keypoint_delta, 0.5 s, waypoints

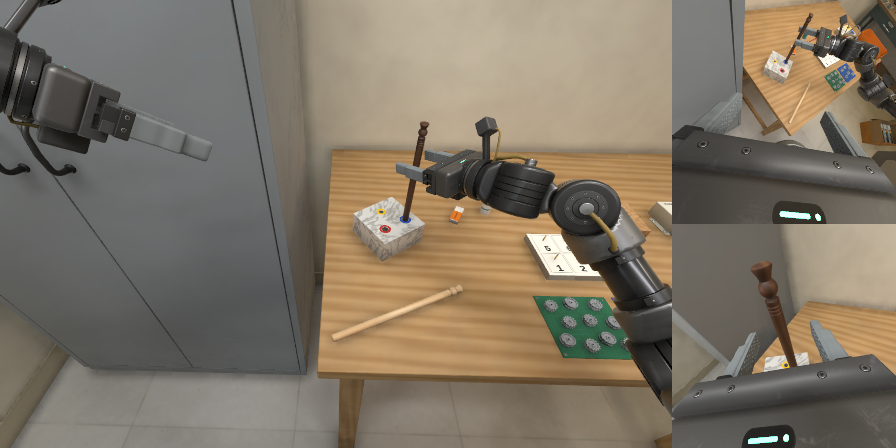R 162 346 551, -57 25 78, 81 0 59, 71. L -182 179 336, 65 63 43, 66 -18 -73, 110. Camera 563, 0 68 73, 100 0 0

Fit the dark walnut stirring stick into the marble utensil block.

R560482420468500475531500523 L501499499499501500499501500
